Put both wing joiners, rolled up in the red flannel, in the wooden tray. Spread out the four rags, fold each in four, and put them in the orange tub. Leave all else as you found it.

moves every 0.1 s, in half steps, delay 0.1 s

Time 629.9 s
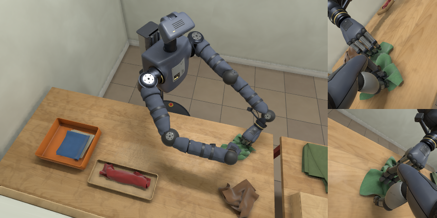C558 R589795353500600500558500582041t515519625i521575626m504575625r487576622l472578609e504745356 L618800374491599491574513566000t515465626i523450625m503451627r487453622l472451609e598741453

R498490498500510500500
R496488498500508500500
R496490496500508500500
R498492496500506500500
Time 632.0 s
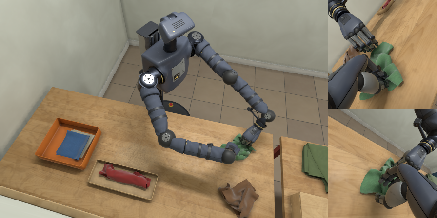C558 R588792352505600497556499583027t515526624i521568625m504568625r487569622l472571609e500745354 L618800374491599491574513566000t515465626i523450625m503451627r487453622l472451609e598741453

R498502500498492498500
R498502500498490496500
R500502500500490496500
R500502500500492498500
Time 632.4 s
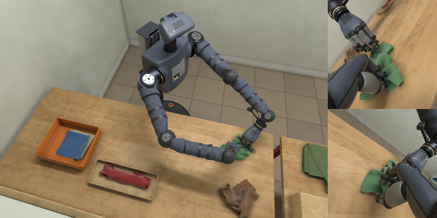C558 R588793352508600496550499586027t515526624i521568625m504568625r487569622l472571609e500745354 L618800374491599491574513566000t515465626i523450625m503451627r487453622l472451609e598741453

R500502502498492498500
R498500502498492496500
R498500500498492496500
R498502498500492496500
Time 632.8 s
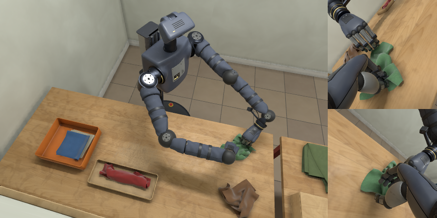C558 R588793352511599495545499589027t515526624i521568625m504568625r487569622l472571609e500745355 L618800374491599491574513566000t515465626i523450625m503451627r487453622l472451609e598741453

R498502500500492496500
R498502502498492498500
R498502500498492498500
R500502500498490496500
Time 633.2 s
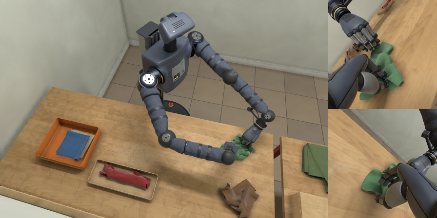C558 R587793352513599495540499592027t515526624i521568625m504568625r487569622l472571609e500746355 L618800374491599491574513566000t515465626i523450625m503451627r487453622l472451609e598741453

R500502500498492496500e504494498
R498502500498492498500
R498500500498492498500
R498502500500492496500
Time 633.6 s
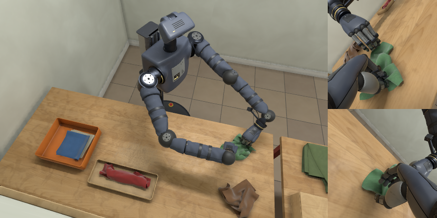C558 R587794352516599495533500594027t515526624i521568625m504568625r487569622l472571609e501745355 L618800374491599491574513566000t515465626i523450625m503451627r487453622l472451609e598741453

R500504500500492496500
R498506500498492498500
R500512500498492498500
R498518500500492498500
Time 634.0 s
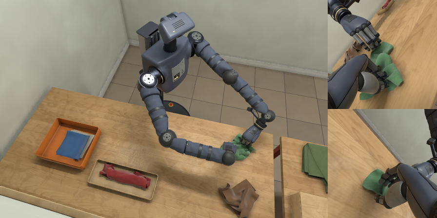C558 R587795352519598495528500596027t515526624i521568625m504568625r487569622l472571609e501746355 L618800374491599491574513566000t515465626i523450625m503451627r487453622l472451609e598741453

R498522500500494500500
R500520500500494500500
R502516500
R502510500500498500500
